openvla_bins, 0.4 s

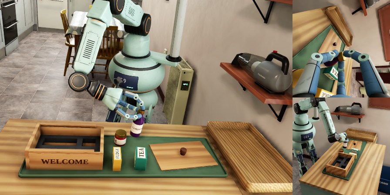R -25 50 992, 88 42 21, 24 -3 -97, 19, tips 0 -16 147, 12 7 146, -19 11 146. Base. Camera 1365, 13 -90 -43

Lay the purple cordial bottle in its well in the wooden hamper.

101 101 106 132 94 175 6 128 130 127 126 126 126 130 126 126 128 128 128
